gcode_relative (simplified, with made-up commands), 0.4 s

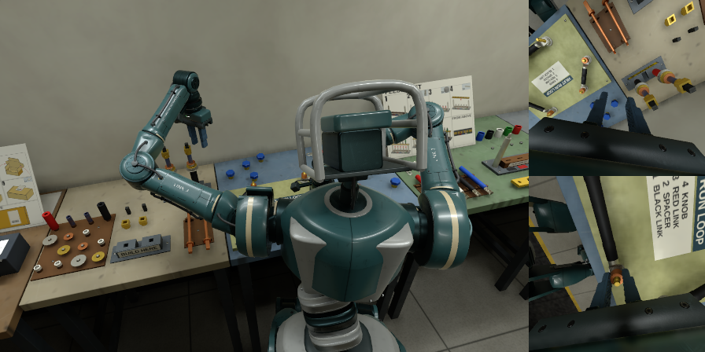R 261 40 54, 0 0 -100, 95 31 0, 20. L 371 449 267, 0 -1 -100, 43 90 -1, 33. Base. Camera -497 92 822, 78 13 -62, 12 -99 -6

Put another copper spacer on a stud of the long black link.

T1 G91 G1 X-0.1 Y-0.1 Z-0.4 A-0.1 B-0.4 C0.0 S35.7
